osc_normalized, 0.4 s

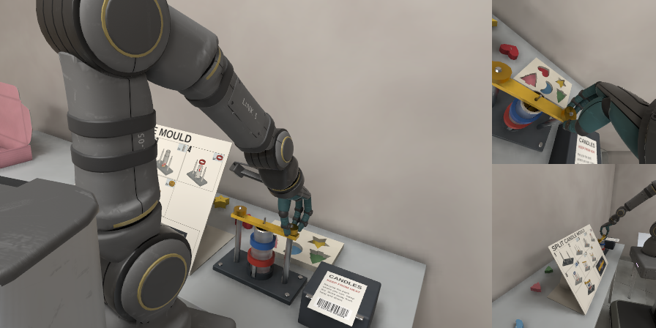R 376 -149 947, 0 0 -100, 86 -51 0, 19, tips 8 23 104, 18 55 105, 3 54 105. Base. Camera -250 -199 1313, 91 22 -36, 26 -96 7

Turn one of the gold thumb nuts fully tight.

[0.007, 0.010, 0.000, -0.002, -0.004, -0.300, 1.00, 0.000, 0.000, 0.000, 0.000, 0.000, 0.000, 0.000, 0.000, 0.000, 0.000, 0.000, 0.000]
